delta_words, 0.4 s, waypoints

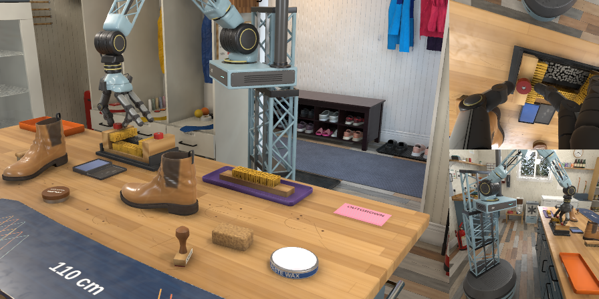R -391 408 1623, 1 100 0, 89 -1 -45, 40, tips 0 -33 176, 30 123 158, 0 30 178, -30 124 158. Base. Camera 530, 0 31 95, 100 1 0

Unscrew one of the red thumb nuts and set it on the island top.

R right 1 down 1 tipaway 1 cw 48 close 1t500500500i500501499m500501500r500501499 B500500500
